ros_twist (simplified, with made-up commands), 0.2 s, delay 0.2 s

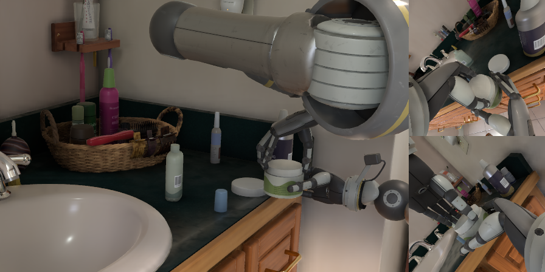R 439 44 915, 35 94 -2, 94 -35 0, 81, tips 13 -10 103, 18 89 104, 3 89 105, -11 89 102, -24 88 86. L 440 40 944, 0 0 -100, -74 -67 0, 58, tips 13 -8 105, 18 -78 107, 3 -78 105, -10 -75 102, -23 -75 92. Camera -510 802 1318, 82 -50 -26, -51 -86 4

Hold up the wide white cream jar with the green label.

right_twist: {linear: {x: 0.000, y: 0.000, z: 0.000}, angular: {x: 0.00, y: 0.00, z: 0.00}}
right_gripper: {position: 0.070}
right_thumb: {thumb_x: 0.001, thumb_y: 0.025, thumb_z: 0.000}
right_index: {index_x: 0.000, index_y: -0.023, index_z: 0.001}
right_middle: {middle_x: 0.000, middle_y: -0.020, middle_z: 0.000}
right_ring: {ring_x: 0.000, ring_y: -0.022, ring_z: 0.000}
right_little: {little_x: 0.000, little_y: -0.012, little_z: 0.007}
left_twist: {linear: {x: 0.000, y: 0.000, z: 0.000}, angular: {x: 0.00, y: 0.00, z: 0.00}}
left_gripper: {position: 0.043}
left_thumb: {thumb_x: 0.000, thumb_y: 0.000, thumb_z: 0.000}
left_index: {index_x: 0.000, index_y: 0.000, index_z: 0.000}
left_middle: {middle_x: 0.000, middle_y: 0.000, middle_z: 0.000}
left_ring: {ring_x: 0.000, ring_y: 0.000, ring_z: 0.000}
left_little: {little_x: 0.000, little_y: 0.000, little_z: 0.000}
